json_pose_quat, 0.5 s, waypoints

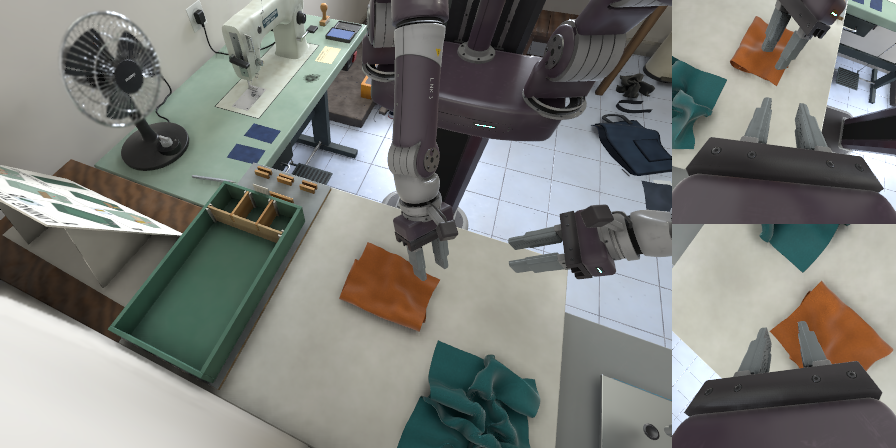R 498 51 76, 30 38 -87, 78 -62 0, 40. L 451 183 135, 11 -71 -70, -99 -15 0, 35. Base. Camera 814 15 657, -49 -25 -84, -39 92 -4
{"right": {"position": [0.498, 0.051, 0.076], "rotation": [0.109, -0.872, -0.420, -0.226], "gripper": 0.040}, "left": {"position": [0.451, 0.183, 0.135], "rotation": [0.253, 0.701, -0.600, 0.293], "gripper": 0.035}, "base": [0.000, 0.000, 0.000]}

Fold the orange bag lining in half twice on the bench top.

{"right": {"position": [0.494, 0.076, 0.067], "rotation": [0.101, -0.882, -0.405, -0.219]}}
